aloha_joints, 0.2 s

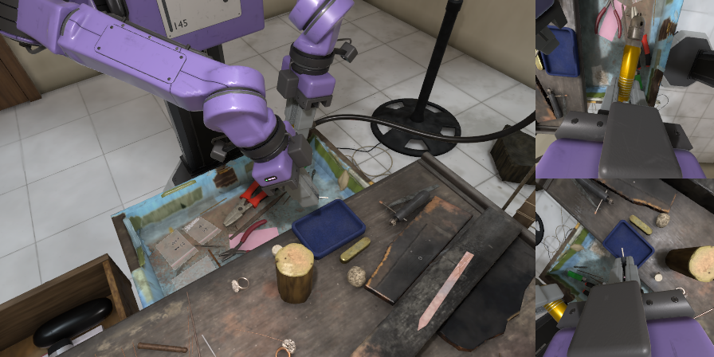R joints 115 20 54 68 -32 -58 -5, 666 -66 175, 27 37 -89, 79 -61 -1, 8. L joints 134 2 39 80 -2 -68 -39, 538 -4 192, 0 -20 -98, -100 9 -1, 23. Torso joints 598. Camera 953 -277 633, -58 29 -76, 50 86 -6
[2.338, 0.037, 0.681, 1.396, -0.039, -1.193, -0.677, 0.25, 2.001, 0.341, 0.937, 1.192, -0.551, -1.013, -0.083, 0.08, 0.598]

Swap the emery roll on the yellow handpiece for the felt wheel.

[2.343, 0.035, 0.681, 1.398, -0.042, -1.192, -0.675, 0.00, 1.949, 0.230, 0.883, 1.096, -0.595, -0.900, 0.010, 0.00, 0.598]
